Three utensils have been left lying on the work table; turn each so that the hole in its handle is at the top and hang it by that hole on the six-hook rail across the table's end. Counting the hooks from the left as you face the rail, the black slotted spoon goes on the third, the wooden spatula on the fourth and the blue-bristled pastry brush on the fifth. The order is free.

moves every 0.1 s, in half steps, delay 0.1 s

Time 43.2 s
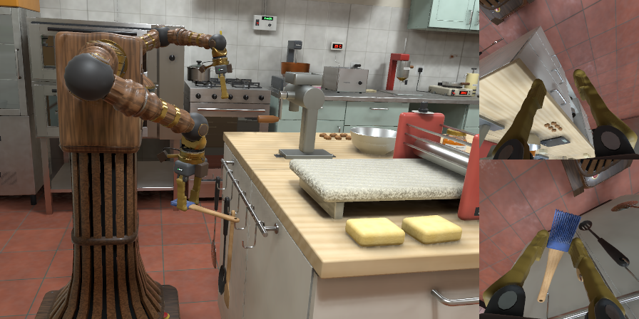C515 R476604509494600506551498586035e428517457 L492551687518598501497500600047e413491724

R499514499500500497500
R499518499503500494500
R500522500502500489500
R500524500502500486500
R499518499
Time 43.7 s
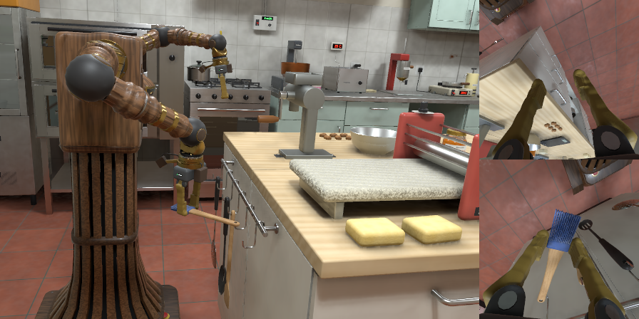C515 R477607509496600506550497586035e428517457 L492551687518598501497500600047e413491724

R497510500
hold
hold
hold
R494516492502494489500
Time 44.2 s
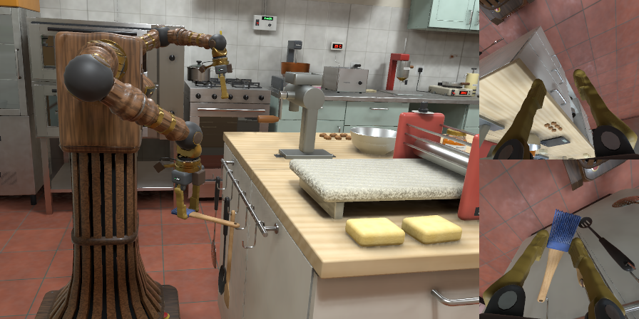C515 R477610509501600507550494586035e427517456 L492551687518598501497500600047e413491724

R495530485503488476500
R493544478504484466500
R495546476504480460500
R499550475502480459500
R502552474502480456500
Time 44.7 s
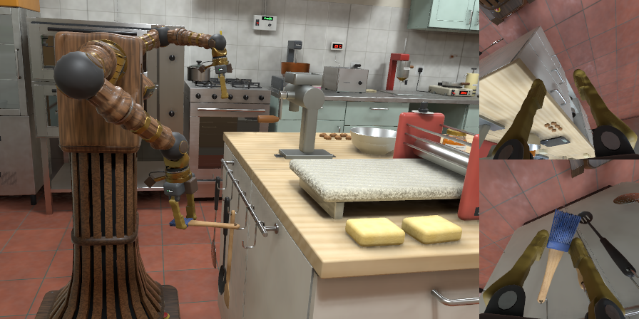C515 R476616506518598509540484590035e423516456 L492551687518598501497500600047e413491724

R507554474501480455500
R510554474499480456500
R514554475497480456500
R519554476497482456500
R523552478497482456500
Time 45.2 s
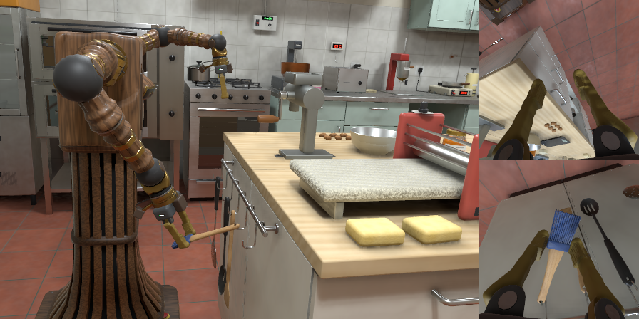C515 R478627501546588513520476595035e423518455 L492551687518598501497500600047e413491724

R527552479495482455500
R533550481495482455500e566564528
R537548483495484455500
R542546484494484454500
R545544484492486455500
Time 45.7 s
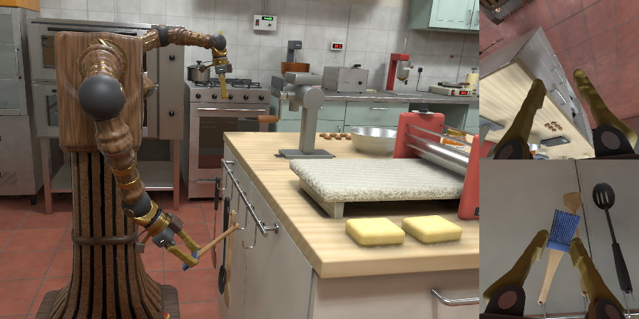C515 R485637497569570516501476597035e433527459 L492551687518598501497500600047e413491724

R547540484491486454500
R552538485489488455500
R557538485489488455500
R564536486488490454500
R572534487488490454500
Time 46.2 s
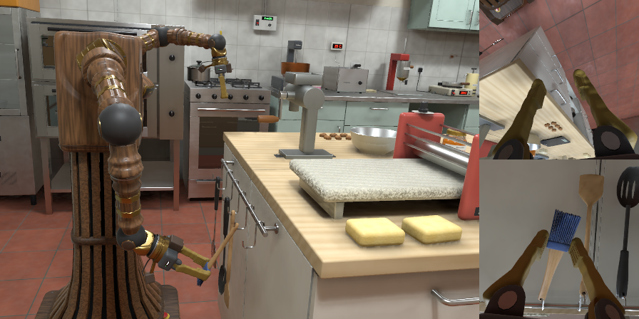C515 R493643492587546519487485598035e441542466 L492551687518598501497500600047e413491724

R493496502502502510500
R478490510
R472486513
R492494512
hold
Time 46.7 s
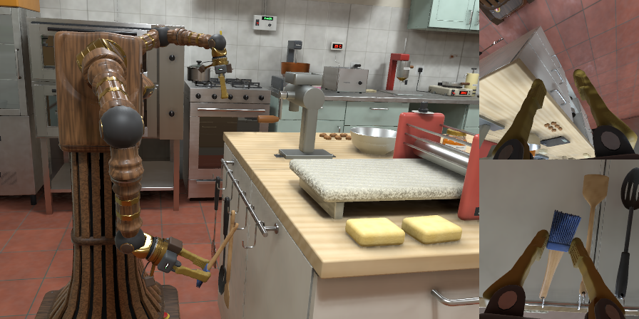C515 R492643492587547517488486598035e441543467 L492551687518598501497500600047e413491724

R506500505
R504500504
R503498503
R503498500
R503498500
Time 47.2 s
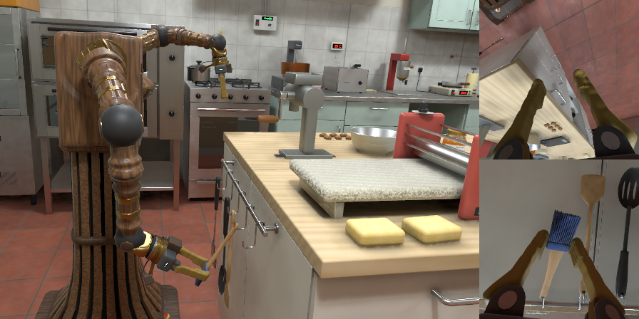C515 R491642492586548518488485598035e441542467 L492551687518598501497500600047e413491724

R501498499
R501498499
R500496500
R500496500
R500496500
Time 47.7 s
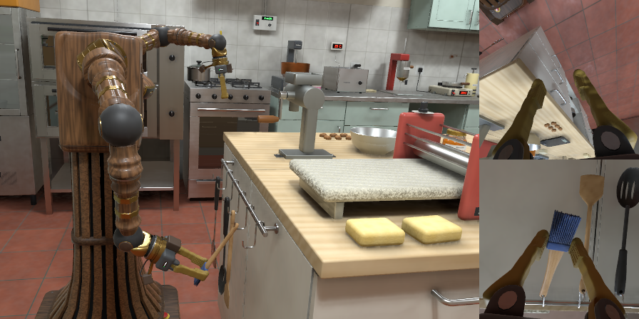C515 R491642492586548519487484598035e441542466 L492551687518598501497500600047e413491724

R497496497499500501500
R493494496497500506500
R488490495496502510500
R486488495495502514500
R486490495495502514500
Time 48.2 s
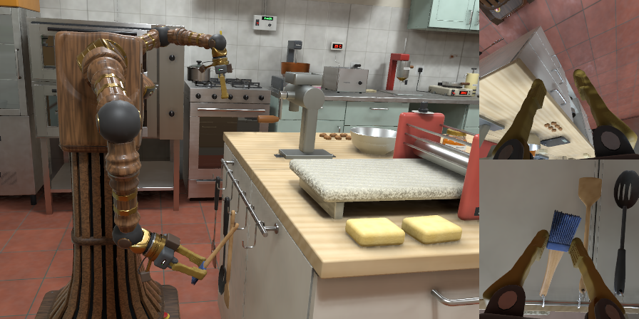C515 R489641492584551518488484598035e440540465 L492551687518598501497500600047e413491724

R490492496495500512500
R497496497497500506500
R504502498499500499500
R511506499498498493500
R518510498499498489500
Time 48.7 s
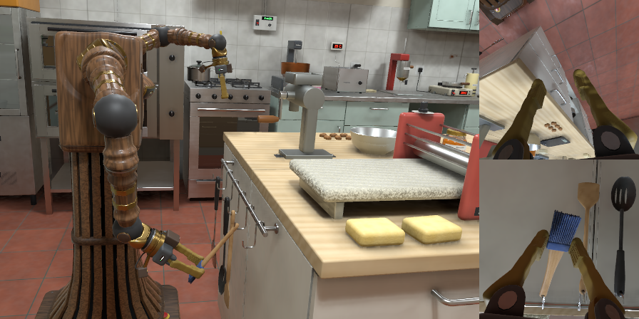C515 R488641491582555517489486598035e439537464 L492551687518598501497499600047e413491724

R517510499499498489500
hold
R507502498
hold
hold
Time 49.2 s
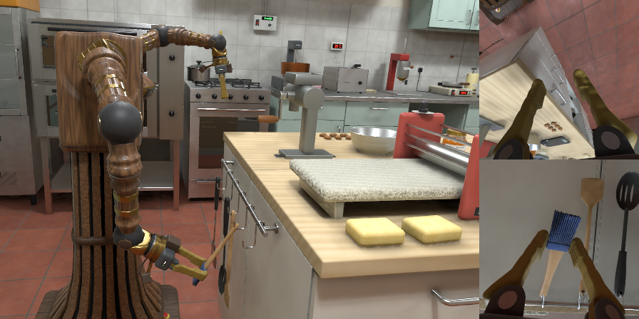C515 R490642491585550518487486598035e440541466 L492551687518598501497500600047e413491724

R501500499499500501500
R494494497498502509500
R486488498496502516500
R477482495495502523500
R471478496497502527500
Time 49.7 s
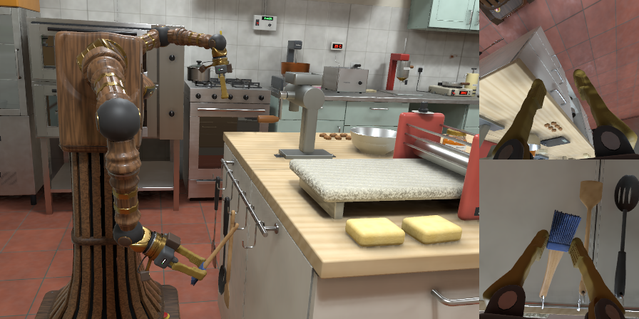C515 R489641491583554517488487598035e440539465 L492551687518598501497500600047e413491724

R471476496497502527500
R473476497497502524500
R480480498498502517500
R484484499499500510500
hold
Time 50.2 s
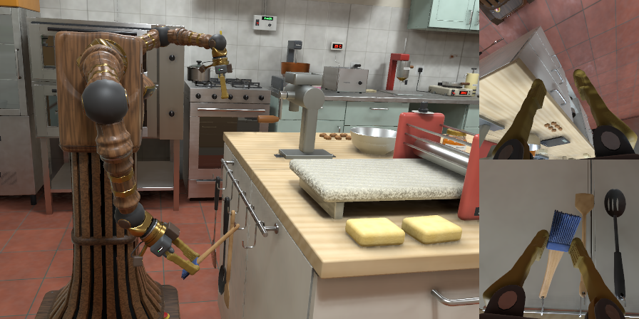C515 R484638491572567515491488599035e434529460 L492551687518598501497499600047e413491724

hold
R497496500500500500500
hold
hold
hold
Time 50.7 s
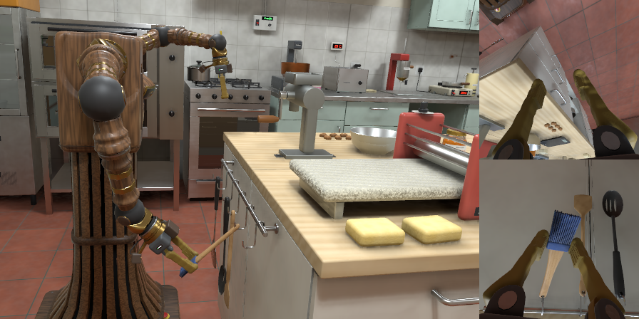C515 R484637491571569515492487599035e433527459 L492551687518598501497499600047e413491724

R508506500501500490500
R517512499502498483500
R524518500503498476500
R530520500502498474500e534556528
R533520500501498472500
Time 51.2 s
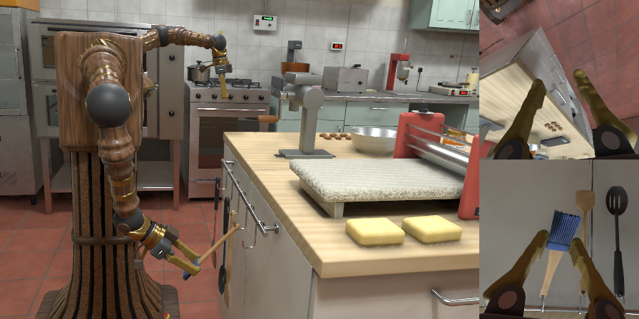C515 R486639491577562516490487599035e436531461 L492551687518598501497500600047e413491724

R535520500501498472500
R538520500501498472500
R538518500501498472500
R537514498499498472500
R534512498499498475500
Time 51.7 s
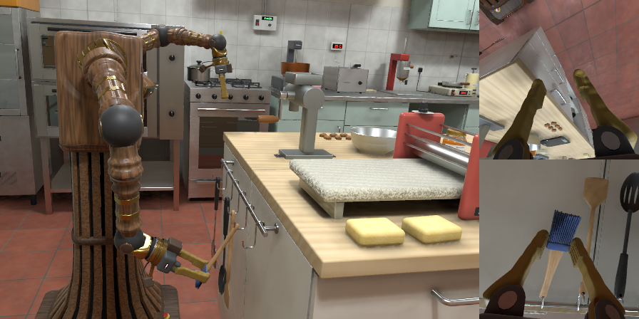C515 R492643491586548518486488598035e441543467 L492551687518598501497500600047e413491724

R525508499499498480500
hold
hold
hold
hold
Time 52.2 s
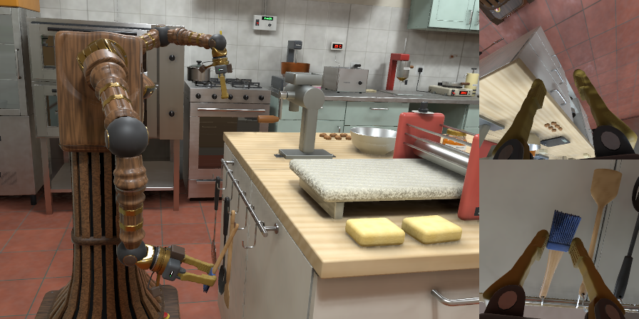C515 R496645491591537519483490598035e442550471 L492551687518598501497500600047e413491724

R503496500
hold
R500496500499500501500
R499498499
R499498499497500503500
hold
R504500498
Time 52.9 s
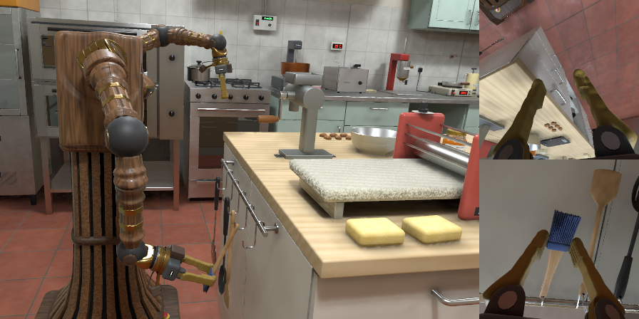C515 R496645490591537519483490598035e442549471 L492551687518598501497499600047e413491724

R507500498499500499500
hold
hold
R503498500499500499500
hold
hold
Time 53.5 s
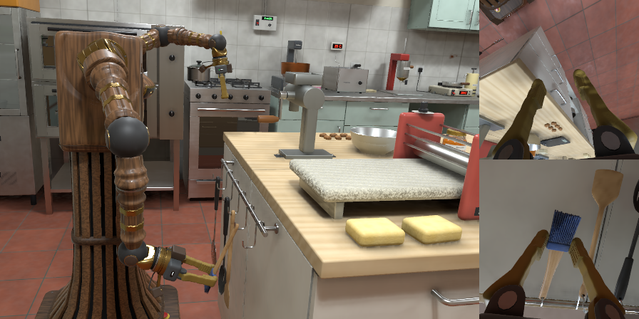C515 R497645490591537519483491598035e443550471 L492551687518598501497499600047e413491724

hold
R493494499499500507500
R486492498498500511500
R481490497496500516500
R481488497496500516500
R486490498498500511500
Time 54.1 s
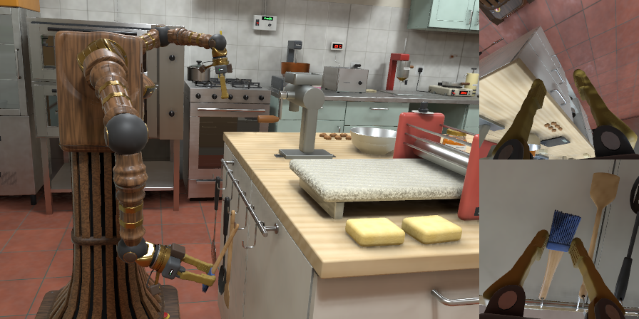C515 R495645490590540519484491598035e442547470 L492551687518598501497499600047e413491724

hold
R503498500500498500500
R510500501500498494500
R518504501499498489500
R524506500499500483500
